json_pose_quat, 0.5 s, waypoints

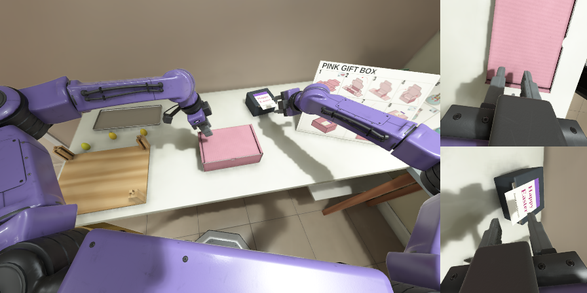R 691 -169 127, 64 31 -71, 64 31 71, 44. L 501 104 146, 10 -29 -95, -95 -31 0, 28. Base. Head 7 56. Camera 120 9 617, 55 7 -83, 12 -99 0
{"right": {"position": [0.691, -0.169, 0.127], "rotation": [0.203, 0.491, 0.783, 0.324], "gripper": 0.044}, "left": {"position": [0.501, 0.104, 0.146], "rotation": [0.092, 0.798, -0.582, 0.127], "gripper": 0.028}, "base": [0.000, 0.000, 0.000], "head": [0.125, 0.984]}

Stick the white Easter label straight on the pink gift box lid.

{"right": {"position": [0.738, -0.149, 0.085], "rotation": [0.201, 0.488, 0.785, 0.324]}, "left": {"position": [0.502, 0.104, 0.146]}}
